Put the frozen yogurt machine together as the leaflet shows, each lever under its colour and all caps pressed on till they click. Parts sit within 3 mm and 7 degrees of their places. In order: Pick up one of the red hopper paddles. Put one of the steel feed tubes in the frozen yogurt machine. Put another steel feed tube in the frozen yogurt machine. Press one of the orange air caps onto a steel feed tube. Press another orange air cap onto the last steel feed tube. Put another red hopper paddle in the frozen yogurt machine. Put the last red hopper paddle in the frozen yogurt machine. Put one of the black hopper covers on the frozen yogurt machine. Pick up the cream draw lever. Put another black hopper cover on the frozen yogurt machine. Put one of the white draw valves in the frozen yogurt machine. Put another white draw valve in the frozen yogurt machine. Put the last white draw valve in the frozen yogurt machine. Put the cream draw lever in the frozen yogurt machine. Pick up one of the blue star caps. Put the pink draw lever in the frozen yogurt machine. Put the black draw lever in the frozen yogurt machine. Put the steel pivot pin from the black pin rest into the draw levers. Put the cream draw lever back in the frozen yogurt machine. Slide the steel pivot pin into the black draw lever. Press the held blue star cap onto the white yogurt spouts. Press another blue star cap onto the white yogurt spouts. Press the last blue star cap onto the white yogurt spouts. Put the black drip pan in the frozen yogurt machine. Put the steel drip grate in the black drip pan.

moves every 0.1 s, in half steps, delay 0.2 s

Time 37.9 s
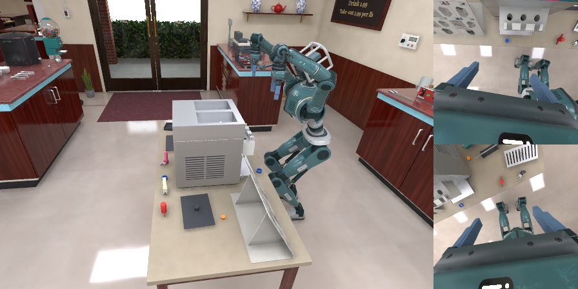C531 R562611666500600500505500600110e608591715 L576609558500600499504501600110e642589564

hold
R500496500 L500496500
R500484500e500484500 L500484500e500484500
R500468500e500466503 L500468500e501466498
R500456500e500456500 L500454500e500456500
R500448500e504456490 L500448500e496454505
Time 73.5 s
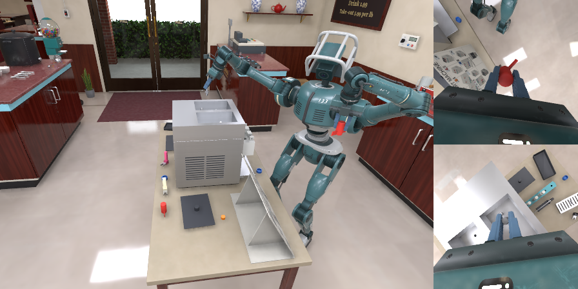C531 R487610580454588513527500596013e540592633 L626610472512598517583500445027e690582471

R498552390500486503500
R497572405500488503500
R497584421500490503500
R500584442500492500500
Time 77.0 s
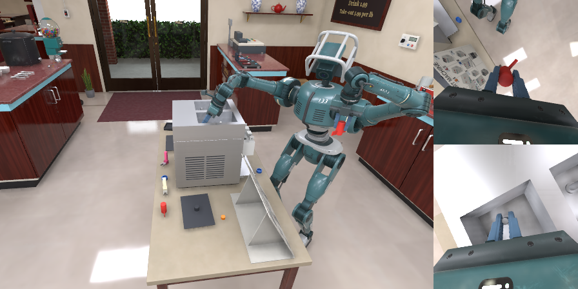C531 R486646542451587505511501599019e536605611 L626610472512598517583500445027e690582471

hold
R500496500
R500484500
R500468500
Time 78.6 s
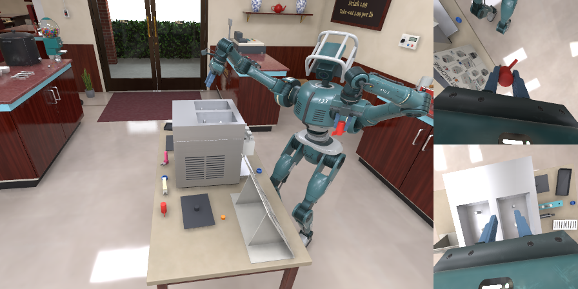C531 R491603580461592496476494597042e541592640 L626610472512598517583500445027e690582471

R543544606505470491500
R543558598504470493500
R542574592504468493500
R540584585502466491500
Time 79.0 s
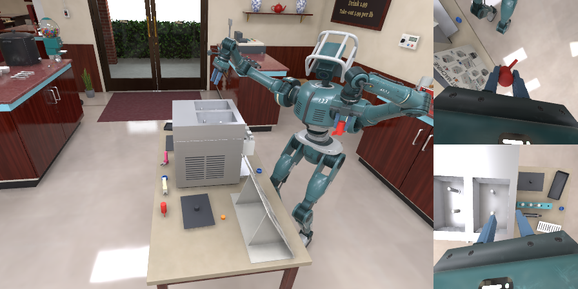C531 R500611603467594490454493589042e546604663 L626610472512598517583500445027e690582471

R537594574502466491500
R533600566504468493500
R528606556502468494500
R525610548501468493500
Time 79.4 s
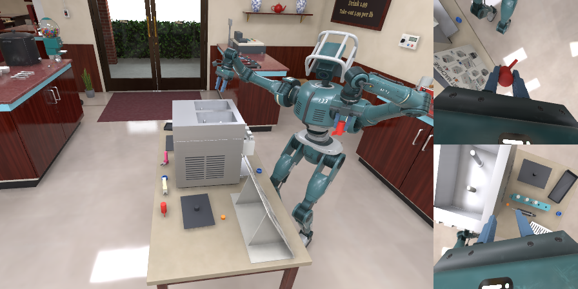C531 R508631620474595485433494574042e556621681 L626610472512598517583500445027e690582471

R520614538500468494500e560556541
R515616529498468496500e553552530
R508618518498468496500
R505620510498468496500
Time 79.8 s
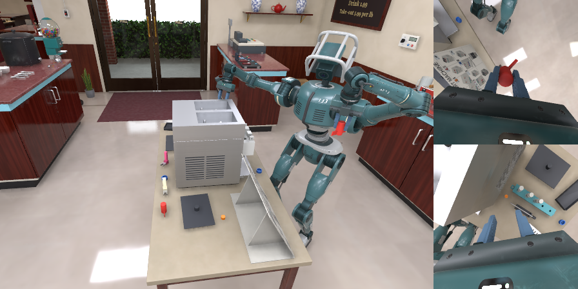C531 R512655629482596479417497556042e569633690 L626610472512598517583500445027e690582471

R499622502498470499500
R492622493497472500500
R489618485496474499500e488496495
R484616478496476499500
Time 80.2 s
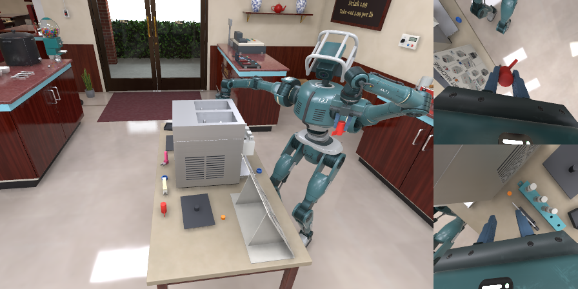C531 R512679629489596475407499537042e574635693 L626610472512598517583500445027e690582471

R478610470497478500500
R473604466497480500500e426460457
R473588466497484500500e428468448
R476572469499488502500e438484449
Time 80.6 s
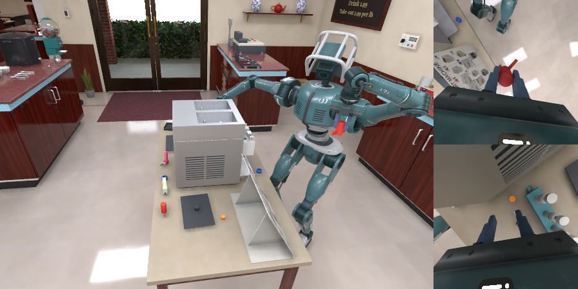C531 R507707623495596471402501518042e563629687 L626610472512598517583500445027e690582471

R483548474499494502500e457498461
R489528482499496502500e477504478 Le500502500
R494512492
hold
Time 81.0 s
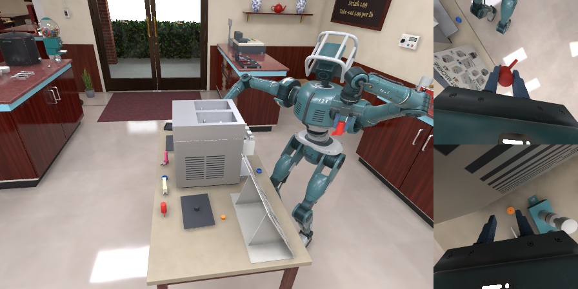C531 R504719618497595470401500512042e554628678 L626610472512598517583500445027e690582472

hold
hold
R500500500
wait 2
R493518502
R487536502
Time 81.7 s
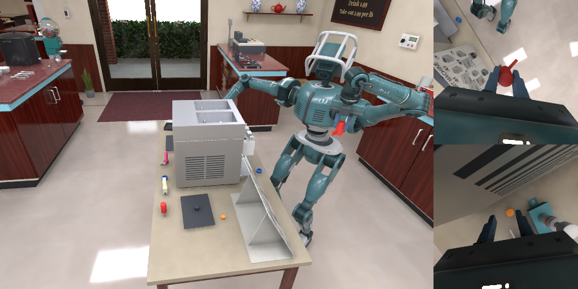C531 R504720618497595470401500512042e553628678 L626610472512598517583500445027e690582471

R490548499
R494550500
R497544500
R500534500
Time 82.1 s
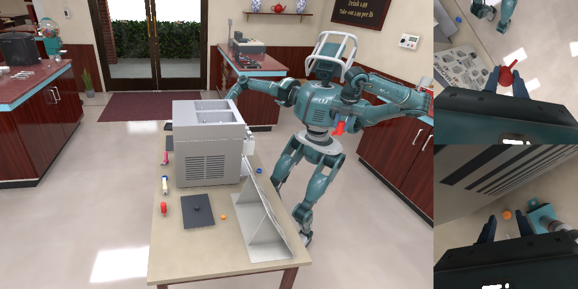C531 R502729618497595470401500512042e549630673 L626610472512598517583500445027e690582471

R500518500
hold
hold
R500500500500500500460
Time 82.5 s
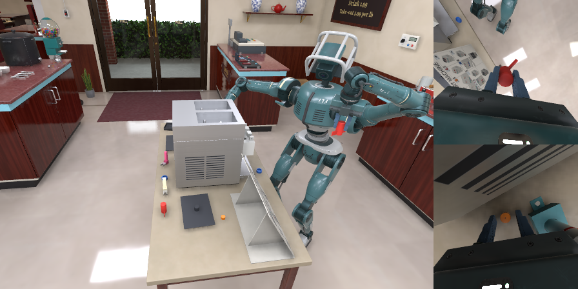C531 R502734618497595470401500512042e547631670 L626610472512598517583500445027e690582471

R500500500500500500460
R500500500500500500462
hold
hold
hold
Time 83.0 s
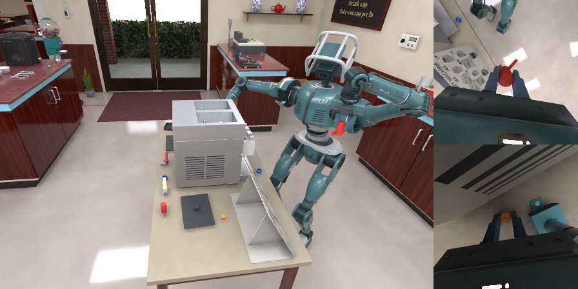C531 R502734618497595469401500512021e547631670 L626610472512598517583500445027e690582471

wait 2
R502482501
R503462503
R509432511
R517408520
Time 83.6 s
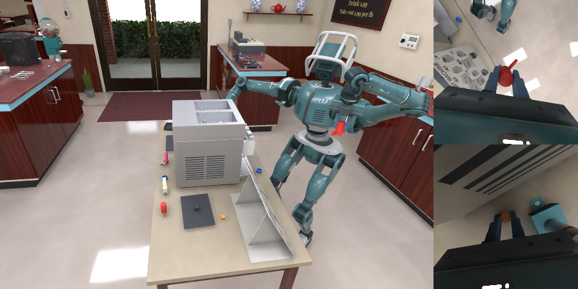C531 R502731618497595470401500512020e549630673 L626610472512598517583500445027e690582471

R520388525
R519380524
R516376522
R514376517
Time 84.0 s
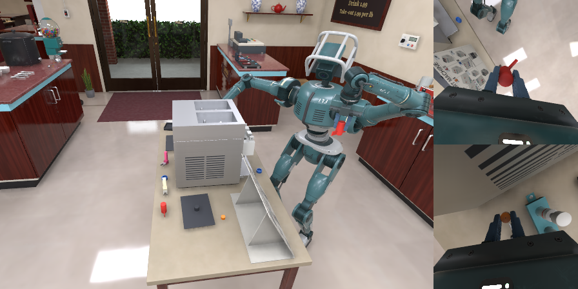C531 R505710622496595469401500512020e562628686 L626610472512598517583500445027e690582471

R511372515
R508372512
R503372505
R500372500
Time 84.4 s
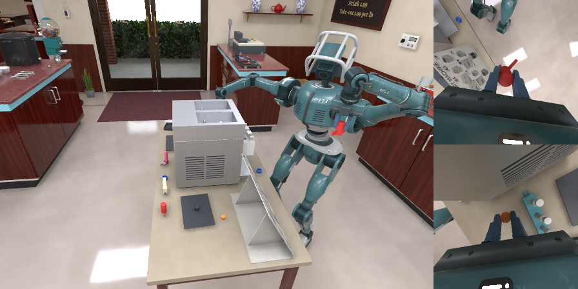C531 R508682626496595469401500512020e569628691 L626610472512598517583500445027e690582471

R495370493
R489372488
R483374480
R477376472
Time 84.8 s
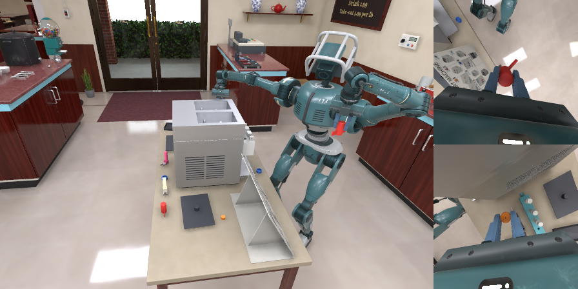C531 R507654626496595469401500512020e564626687 L626610472512598517583500445027e690582471

R469382460e436452434
R461390448e438438425
R450402433e443432413
R443424419e449436403
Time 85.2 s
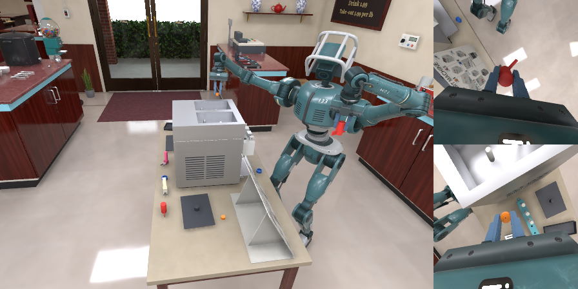C531 R502627619497595469401501511020e550616673 L626610472512598517583500445027e690582471

R439462408e458448405
R440500401
R448542405
R457572412
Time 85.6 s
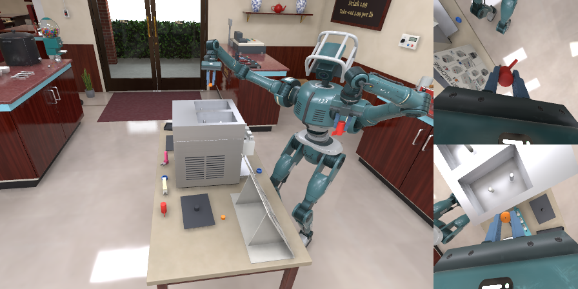C531 R490614601497595470401501511020e540604652 L626610472512598517583500445027e690582471

R470582434
R482576453
R494558471
R497538482
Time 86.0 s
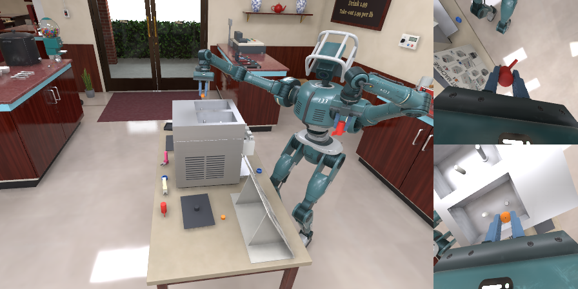C531 R482628585497595470401501511020e536609644 L626610472512598517583500445027e690582471

R498520493
hold
hold
hold
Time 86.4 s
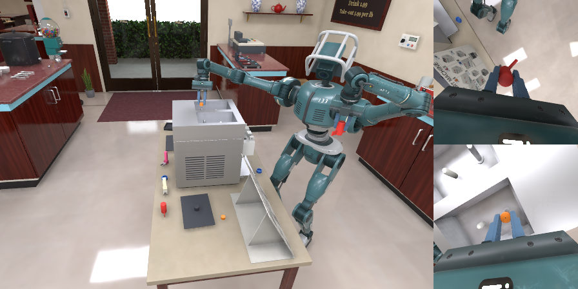C531 R481635581497595469401500511020e536611644 L626610472512598517583500445027e690582471

R500500500
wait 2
R500502500
R500504497
R501508496
R501510496
R501510498
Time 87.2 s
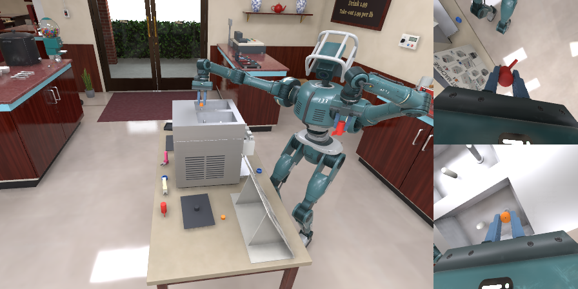C531 R481636581497595469401500511020e536611644 L626610472512598517583500445027e690582471

R500510500
R500510500
R500512500
R500512500
